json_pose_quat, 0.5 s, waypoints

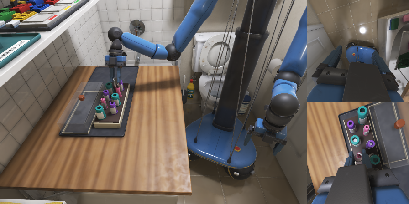R 476 -563 156, 48 16 -87, 32 -95 0, 25. L 510 150 55, 0 0 -100, 0 -100 0, 94. Camera 1078 -10 683, -66 -37 -66, -46 89 -4
{"right": {"position": [0.476, -0.563, 0.156], "rotation": [0.040, -0.953, -0.155, -0.256], "gripper": 0.025}, "left": {"position": [0.510, 0.150, 0.055], "rotation": [0.000, -1.000, 0.000, 0.000], "gripper": 0.094}}

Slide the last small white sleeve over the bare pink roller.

{"right": {"position": [0.477, -0.563, 0.123], "gripper": 0.022}, "left": {"rotation": [0.000, -1.000, -0.001, 0.000]}}
